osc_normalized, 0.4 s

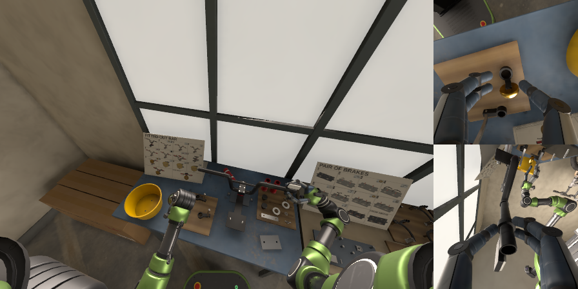R 467 -343 1014, 16 97 16, -90 21 -38, 23, tips 0 -21 146, 12 19 146, -12 20 146. L 424 193 856, 0 0 -100, 56 83 0, 44, tips 0 31 146, 12 -30 147, -12 -30 147. Base. Camera 115 -1 1652, 72 1 -69, 1 -100 0

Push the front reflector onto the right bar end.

[0.045, 0.174, -0.005, 0.276, -0.073, 0.120, 0.87, 0.000, -0.009, -0.001, 0.000, 0.007, -0.001, 0.000, 0.014, 0.000, 0.000, 0.000, 0.000, 0.000, 0.000, 0.000, 0.31, 0.000, 0.000, 0.000, 0.000, 0.000, 0.000, 0.000, 0.000, 0.000, 0.000, 0.000, 0.000]
